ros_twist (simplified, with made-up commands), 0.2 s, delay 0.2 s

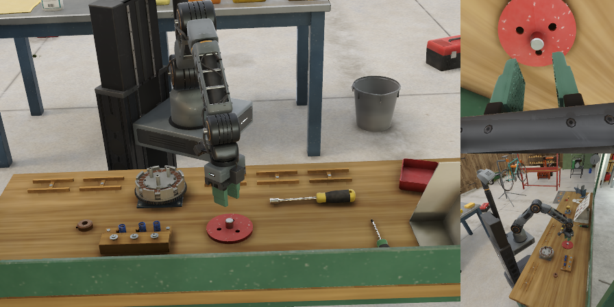R 392 -389 901, 0 0 -100, 20 98 0, 34. Base. Camera 1025 -1490 1740, -43 76 -49, 88 47 -4

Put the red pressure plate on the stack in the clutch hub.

twist: {linear: {x: 0.006, y: -0.002, z: -0.052}, angular: {x: -0.04, y: -0.02, z: -0.06}}
gripper: {position: 0.034}
cmd_vel: {linear: {x: 0.000, y: 0.000}, angular: {z: 0.00}}
